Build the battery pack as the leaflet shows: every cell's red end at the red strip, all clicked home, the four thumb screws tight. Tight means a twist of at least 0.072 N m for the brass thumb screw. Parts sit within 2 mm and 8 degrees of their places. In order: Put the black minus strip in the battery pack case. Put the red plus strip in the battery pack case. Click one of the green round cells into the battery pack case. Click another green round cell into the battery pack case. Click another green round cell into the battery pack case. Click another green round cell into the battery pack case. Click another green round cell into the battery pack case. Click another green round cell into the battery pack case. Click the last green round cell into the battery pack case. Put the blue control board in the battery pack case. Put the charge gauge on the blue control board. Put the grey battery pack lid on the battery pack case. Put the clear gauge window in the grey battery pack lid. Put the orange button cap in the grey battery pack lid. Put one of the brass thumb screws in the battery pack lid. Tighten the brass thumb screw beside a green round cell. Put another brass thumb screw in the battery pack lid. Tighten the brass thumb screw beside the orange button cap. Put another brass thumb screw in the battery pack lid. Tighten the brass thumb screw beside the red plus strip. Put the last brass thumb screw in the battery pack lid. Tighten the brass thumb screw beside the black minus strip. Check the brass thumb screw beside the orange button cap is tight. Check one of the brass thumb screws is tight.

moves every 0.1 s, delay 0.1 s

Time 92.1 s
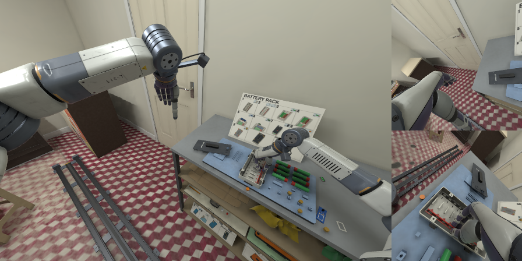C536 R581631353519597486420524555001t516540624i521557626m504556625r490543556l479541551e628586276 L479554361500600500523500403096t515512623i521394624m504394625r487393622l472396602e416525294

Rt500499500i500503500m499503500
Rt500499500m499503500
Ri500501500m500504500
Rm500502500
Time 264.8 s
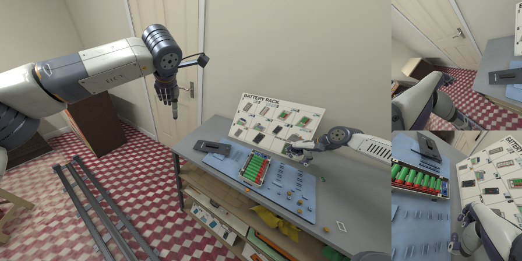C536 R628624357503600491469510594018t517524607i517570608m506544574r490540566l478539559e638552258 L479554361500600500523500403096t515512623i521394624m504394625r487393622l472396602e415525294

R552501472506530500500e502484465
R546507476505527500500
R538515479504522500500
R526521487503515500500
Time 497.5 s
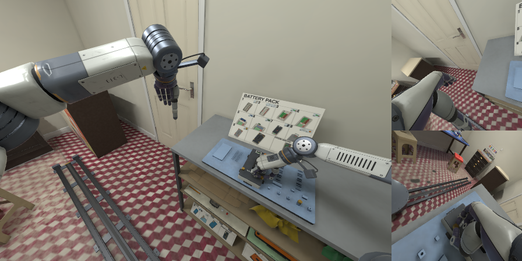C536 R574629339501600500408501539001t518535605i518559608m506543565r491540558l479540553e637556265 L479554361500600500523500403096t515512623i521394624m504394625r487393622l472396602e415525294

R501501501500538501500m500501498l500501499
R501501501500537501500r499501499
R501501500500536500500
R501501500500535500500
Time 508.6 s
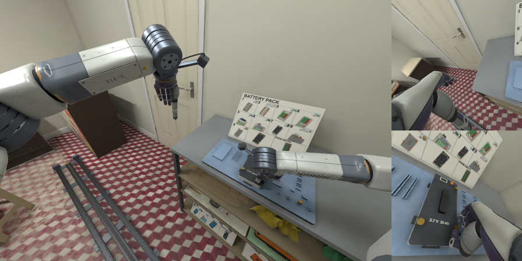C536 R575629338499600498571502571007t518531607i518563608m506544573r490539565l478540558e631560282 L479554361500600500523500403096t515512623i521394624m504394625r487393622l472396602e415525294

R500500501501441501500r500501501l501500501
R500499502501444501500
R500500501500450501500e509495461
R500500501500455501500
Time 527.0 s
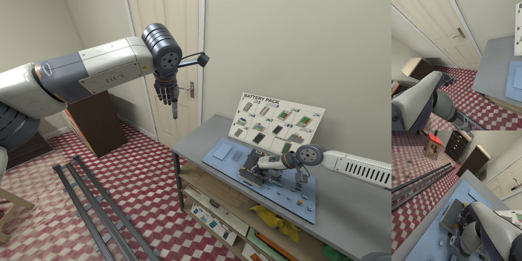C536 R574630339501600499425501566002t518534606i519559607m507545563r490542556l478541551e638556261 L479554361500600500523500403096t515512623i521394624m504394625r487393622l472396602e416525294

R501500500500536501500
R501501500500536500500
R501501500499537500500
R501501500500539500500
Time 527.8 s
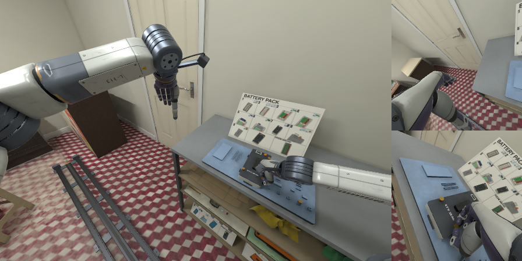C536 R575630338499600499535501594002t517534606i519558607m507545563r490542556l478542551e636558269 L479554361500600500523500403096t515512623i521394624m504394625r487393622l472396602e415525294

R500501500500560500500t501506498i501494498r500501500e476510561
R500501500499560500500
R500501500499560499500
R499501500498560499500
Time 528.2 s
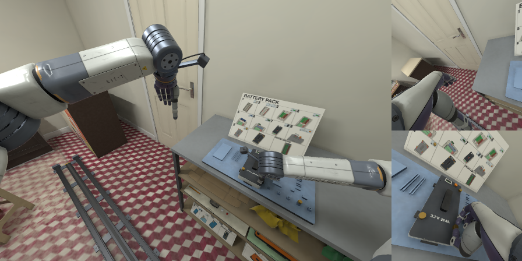C536 R575630338499600500587501549002t517533607i519557608m507545563r490543556l478542550e626562290 L479554361500600500523500403096t515512623i521394624m504394625r487393622l472396602e416525294

R499501500498556499500
R499501501499548499500e480506526
R500501501499536500500
R500501501499520500500
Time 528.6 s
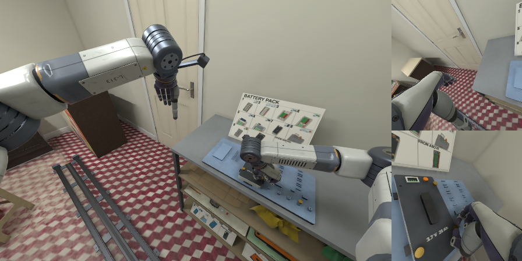C536 R574629337500600501599500487002t516533607i519557608m507545563r490543556l478542550e618565301 L479554361500600500523500403096t515512623i521394624m504394625r487393622l472396602e416525294

hold
hold
R501500501i500496498
R501499501499498501500t501503499i500498499
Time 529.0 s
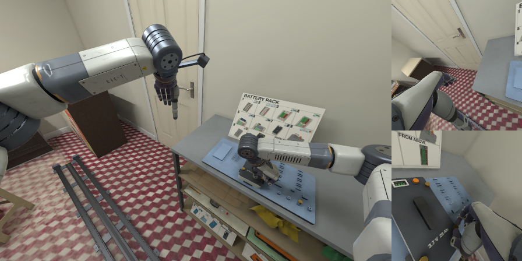C536 R574629337500600500598500481002t516533607i519557608m507545563r490543556l478542550e617565302 L479554361500600500523500403096t515512623i521394624m504394625r487393622l472396602e416525294

R501499501499487501500t500499500i500501500
R501500501499473501500t500497500i500503500
R502501501499457501500t500495501i500504500
R502501501500448501500e521489472
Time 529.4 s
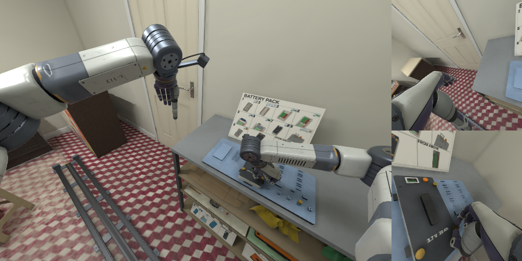C536 R575629338500600499599500512007t516530607i519560608m507545563r490543556l478542550e621564298 L479554361500600500523500403096t515512623i521394624m504394625r487393622l472396602e415525294

R501500500500442501500t500498500i500502500
R500500500500441501500t500500499
R500500500500439501500t501502499i500502500m500499503r500498502l500499502
R500500501501440501500m500499506r500497504l500499503
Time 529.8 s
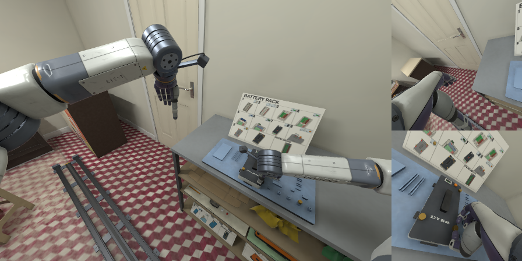C536 R575629338500600499562501579009t516529607i519562608m507545563r490543556l478542551e631560281 L479554361500600500523500403096t515512623i521394624m504394625r487393622l472396602e415525294

R500500501501441501500i499501500r500498507l501498506
R499500501501443501500m500500506l501499503
R499500501501449501500m500500505r500499503l501498503
R500499501501456502500m500500505r500500502l501499503
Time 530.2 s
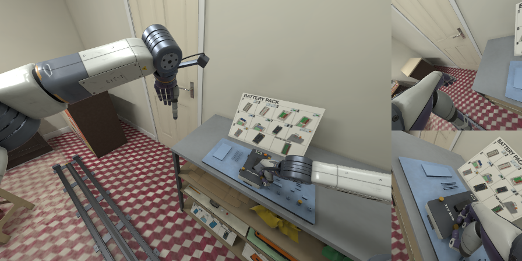C536 R574630338501600499491501600008t517530607i518563608m507544571r490540563l478540556e637557262 L479554361500600500523500403096t515512623i521394624m504394625r487393622l472396602e415525294

R500499502500460502500m500500502r500500502
R500499502500462501500m500500501r500500502l500500502
R499499502500464501500
R500500501500465501500r500500501l500500501
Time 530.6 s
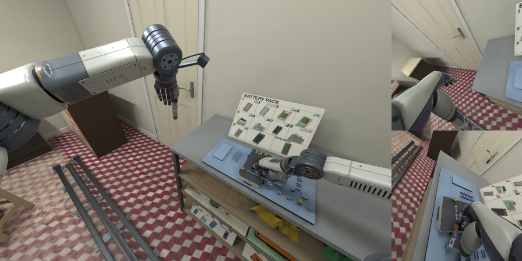C536 R574629338501600498443502582008t517530607i518563608m507544574r490540565l479539559e638555259 L479554361500600500523500403096t515512623i521394624m504394625r487393622l472396602e415525294

R499500501500463501500
R499500501501460501500
R498499501501457501500
R498500500500452501500
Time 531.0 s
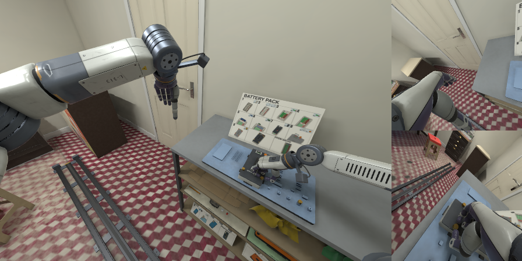C536 R574629339500600499410501543008t517530607i518563608m507544574r490540566l479539559e637557265 L479554361500600500523500403096t515512623i521394624m504394625r487393622l472396602e415525294

R498500499500446501500
R498500500500442501500
R499500500500440501500e481508549
R499500499500440500500
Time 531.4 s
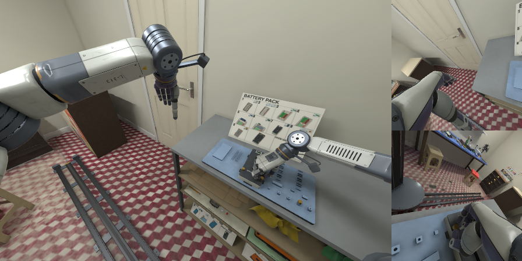C536 R573629339499600500405499469008t517530607i518563608m507544574r490540566l479539559e631561280 L479554361500600500523500403096t515512623i521394624m504394625r487393622l472396602e415525294

R499500499500440499500
R499501498500440499500
R500501498500440499500e475502537
R501500499500447499500
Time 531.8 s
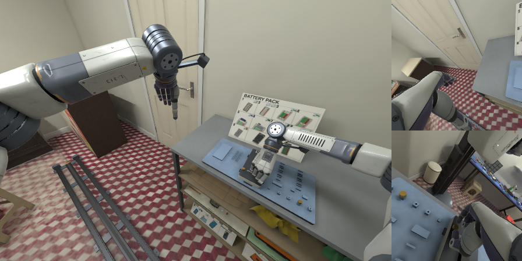C536 R573629338498600500456499410008t517530607i518563608m507544574r490540566l479539559e622563296 L479554361500600500523500403096t515512623i521394624m504394625r487393622l472396602e415525294

R501500499500456498500
R501501499500471499500
R501502500500486499500
R501502500
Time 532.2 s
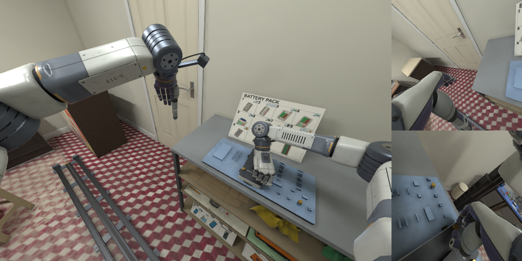C536 R573629338499600500498500400008t517530607i518563608m507544574r490540566l479539559e618563302 L479554361500600500523500403096t515512623i521394624m504394625r487393622l472396602e416525294

hold
R500501500
hold
hold
R499500500
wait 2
R499500500
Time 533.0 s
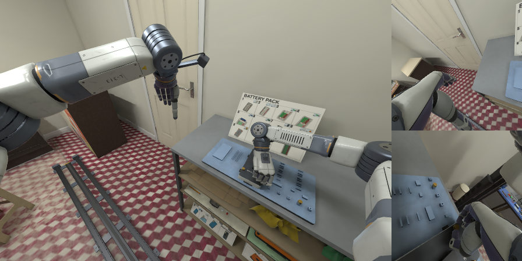C536 R573630338500600500497500400008t517530607i518563608m507544574r490540566l479539559e617563302 L479554361500600500523500403096t515512623i521394624m504394625r487393622l472396602e415525294

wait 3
Rt501505500i501495500
hold
Rt500504500i500495500
Rt500498500i500499500
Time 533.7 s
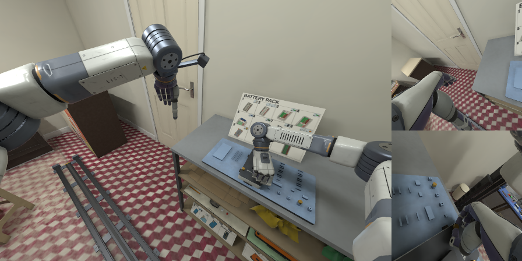C536 R573630338500600500497500400003t517533607i518559609m507544574r490540566l479539559e617563302 L479554361500600500523500403096t515512623i521394624m504394625r487393622l472396602e415525294

Rt501507495i502492495m500500499r500500499l500500499
Rt502516490i504484489m500500497r500500497l501500497
Rt503522486i505479485
Rm500500497r500500497l501501497
R500500500500507500500t503523486i505478485m500500497r500500497l501501497
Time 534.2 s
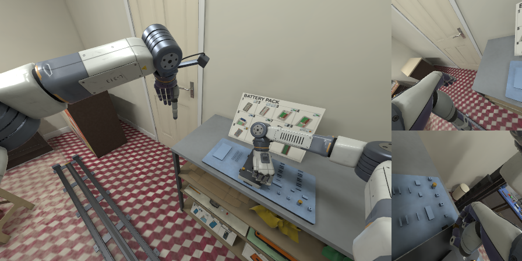C536 R573630338500600500497500400001t518534606i518558608m507544571r490540563l479539556e617563302 L479554361500600500523500403096t515512623i521394624m504394625r487393622l472396602e415525294

R500500501500519500500i505478484m500500497
R500500501500533500500m500500497r500500497l500500498
R500501501500545500500e516498480
R500501501500553500500m500500497r500501497l500500498
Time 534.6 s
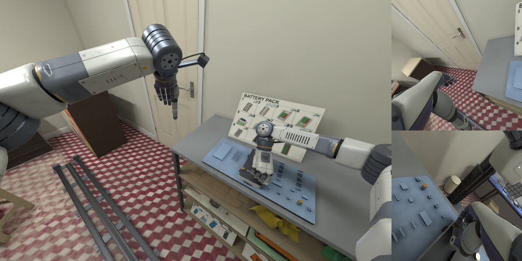C536 R573630338500600500460500409001t518535606i518558608m507544567r490540560l479540554e621563297 L479554361500600500523500403096t515512623i521394624m504394625r487393622l472396602e415525294

R500501501500555500500
R500501501500556500500m500500497r500501498l500501498
R500501501500556500500
R500501501500555500500
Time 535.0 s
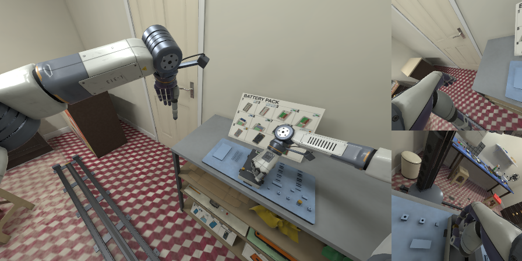C536 R573630339500600499408500461001t518535606i518558608m507544564r490541557l478541551e630561283 L479555361500600500523500403096t515512623i521394624m504394625r487393622l472396602e415526294

R501501501500556500500i505478483m500501499r500501499l500501499
R501501501500554500500
R501501500501552500500
R500501500501548500500r499502499
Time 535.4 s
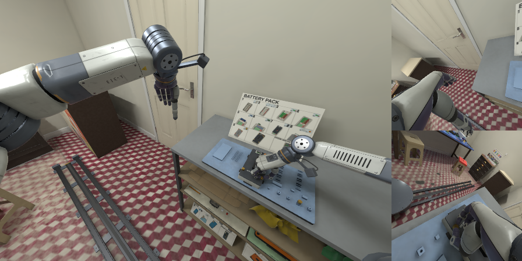C536 R574630339500600499408500540002t518535606i518558608m507545563r490542556l478542550e636557268 L479554361500600500523500403096t515512623i521394624m504394625r487393622l472396602e415526294

R500501500500542500500e506496476
R500501500500537500500
R500501500500535500500
R500501500500535500500
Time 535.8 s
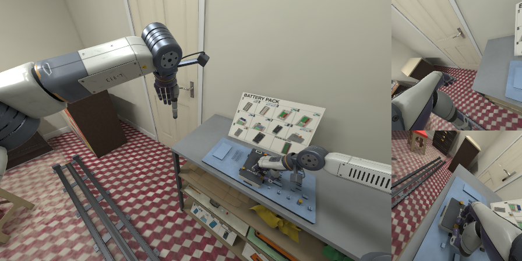C536 R574629339500600499435500576001t517535606i518558608m507545563r490543556l478542550e638555260 L479553361500600500523500403096t515512623i521394624m504394625r487393622l472396602e415525294

R500501500500532500500
R499501501500521500500
R499501501500509499500
hold
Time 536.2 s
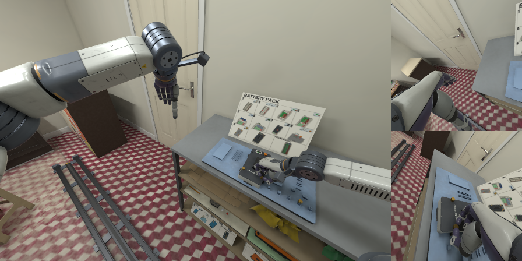C536 R574629339499600500461500592001t517535606i518558608m507545563r490543556l478542550e638554259 L479553361500600500523500403096t515512623i521394624m504394625r487393622l472396602e415525294

hold
hold
R499501501499508500500
R500501501499515500500
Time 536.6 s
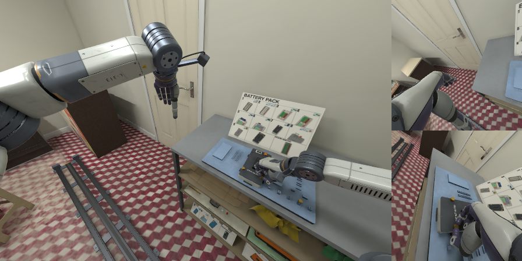C536 R574629339499600500463500593002t517535607i518558608m507545563r490543556l478542550e638554259 L479554361500600500523500403096t515512623i521394624m504394625r487393622l472396602e415525294

R500501501500520499500
R500501501500519499500
R500501501500513499500
hold
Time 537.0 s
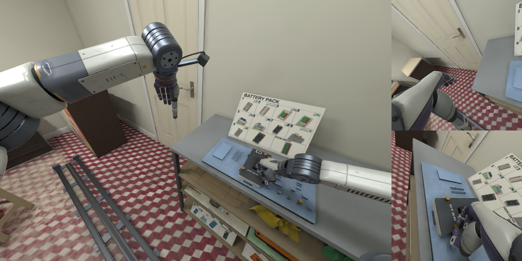C536 R574629339499600500486500599001t517535607i518558608m507545563r490543556l478542550e637555261 L479554361500600500523500403096t515512623i521394624m504394625r487393622l472396602e415525294

R499501501500502499500
hold
hold
hold
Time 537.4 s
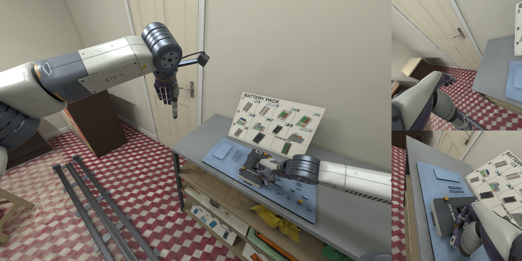C536 R574629338499600500488500599001t517535607i518558608m507545563r490543556l478542550e637555261 L479554361500600500523500403096t515512623i521394624m504394625r487393622l472396602e415525294

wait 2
R500501501499507499500
R500501501499515499500
R500500501500520499500
R500500501500520500500
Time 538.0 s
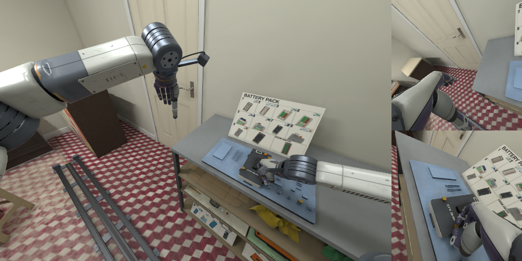C536 R574629338499600500504500600001t517535607i518558608m507545563r490543556l478542550e637556264 L479554361500600500523500403096t515512623i521394624m504394625r487393622l472396602e415525294

R500500501500513500500
hold
hold
hold
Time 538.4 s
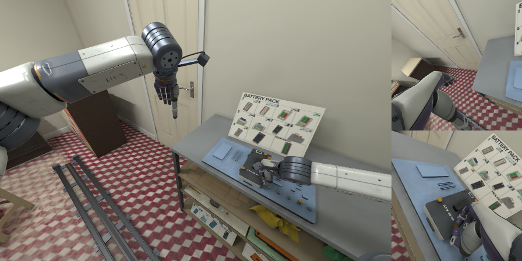C536 R574629338498600500515500599001t517535607i518558608m507545563r490543556l478542550e636557266 L479554361500600500523500403096t515512623i521394624m504394625r487393622l472396602e415525294

R500500501499508499500
R500501501499516499500
R500501501500520499500
R500500501500519499500
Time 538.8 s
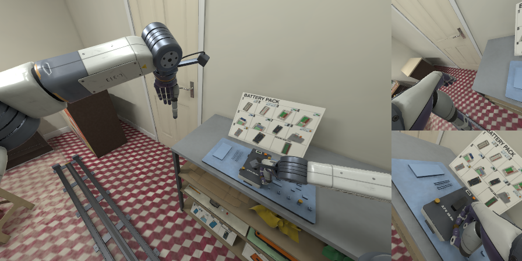C536 R574629338498600500531500595001t517535607i518558608m507545563r490543556l478542550e635559270 L479554361500600500523500403096t515512623i521394624m504394625r487393622l472396602e416525294

R500500501500513499500
R500500501499506499500
hold
hold
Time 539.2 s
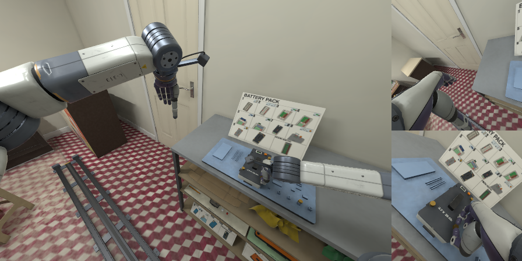C536 R574629338499600500542501591001t517535607i518558608m507545563r490543556l478542550e634560273 L479554361500600500523500403096t515512623i521394624m504394625r487393622l472396602e415525294

R500500501500508499500
R500501501500515499500
R500501501500520499500
R500500501499519499500
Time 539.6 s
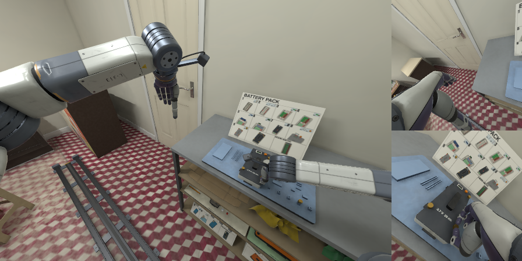C536 R574629338499600500556500583001t517535607i518558608m507545563r490543556l478542550e632562278 L479554361500600500523500403096t515512623i521394624m504394625r487393622l472396602e416525294

R500500501499513499500
hold
R500500501500502500500
hold
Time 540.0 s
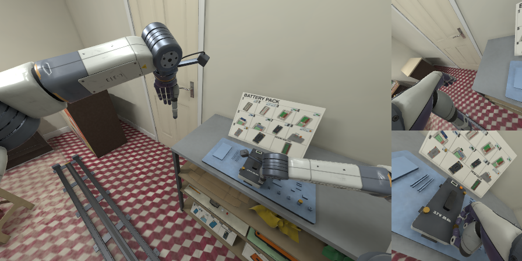C536 R574629338499600500566500576001t517535607i518558608m507545563r490543556l478542550e631563281 L479554361500600500523500403096t515512623i521394624m504394625r487393622l472396602e415525294

hold
hold
R500500501499507499500
R500500501499515499500
R500501501499520499500
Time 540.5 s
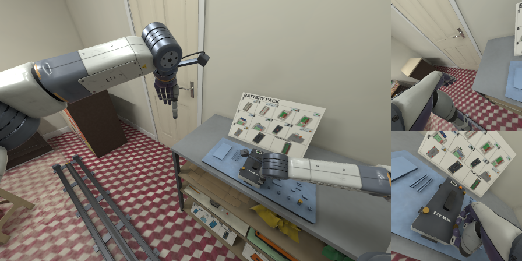C536 R574629338499600500570501572001t517535607i518558608m507545563r490543556l478542550e629564284 L479553361500600500523500403096t515512623i521394624m504394625r487393622l472396602e415525294

R500500501500520499500e490503519
R500500501500513499500
hold
hold
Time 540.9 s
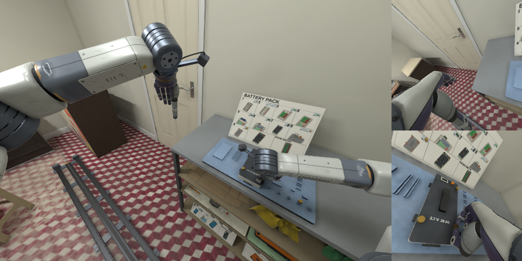C536 R574629338500600500584500555001t517535607i518558609m507545563r490543556l478542550e627565289 L479554361500600500523500403096t515512623i521394624m504394625r487393622l472396602e416525294

hold
Rt502512493i502487492
Rt499500500i500499500
Rt501498500i497502500
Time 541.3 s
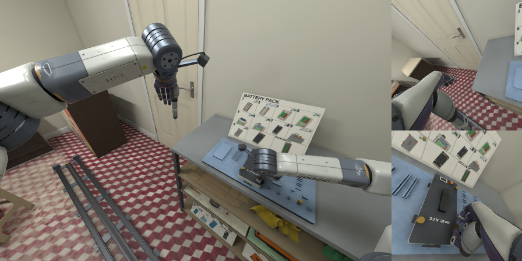C536 R574629338500600500584500555001t515535607i525556608m507545563r490543556l478542550e627565289 L479554361500600500523500403096t515512623i521394624m504394625r487393622l472396602e415525294

R500501502499500500500t502495501i493506500
Rt502492500i497510499m500499503r500499502l500499501
Rt501491500i498508499m500499507r501496504l500499503
Rt501497499i499504499m500498507r500499505l501498506
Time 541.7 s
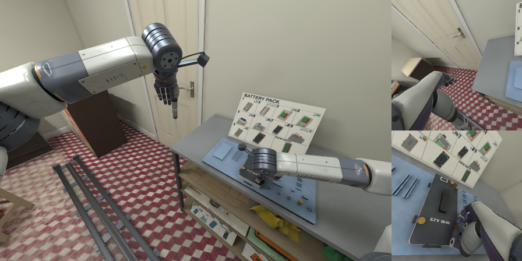C536 R574629338499600500584501555011t517528607i518565608m507544564r490542557l478541551e627565289 L479554361500600500523500403096t515512623i521394624m504394625r487393622l472396602e416525294

Rt500501500m500500506r500499503l501499504
R500499500m500500505r500501504
R500497500r500501503l500500502
R500494500r500501503
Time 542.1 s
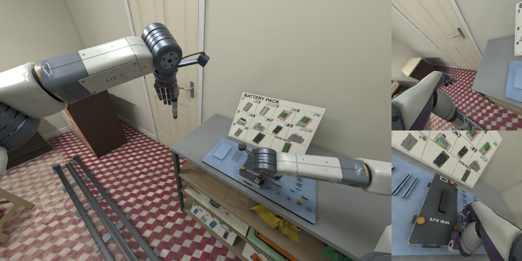C536 R574629338500600499584501555013t517527607i517567607m507543573r490541562l478540556e627565289 L479554361500600500523500403096t515512623i521394624m504394625r487393622l472396602e415525294

R500492500r500500502
R500492500l500500502
Rr500499501
Rr500499501
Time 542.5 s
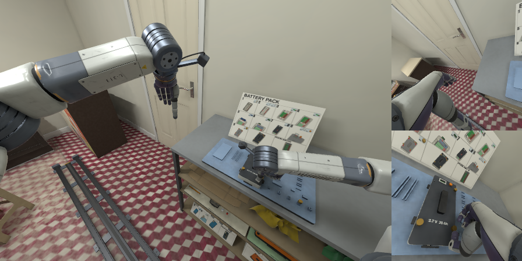C536 R574626338500600500584501555012t517527607i517567607m507543574r490541565l478540558e627564288 L479554361500600500523500403096t515512623i521394624m504394625r487393622l472396602e415525294

Rl501500501
Rr500499501
R500500500500498500500t500503500i500496501
R500500500500487500500t501506498i501495498r500500499l500500499
R500500501500474500500t500503500i500497500r500501500l500499500
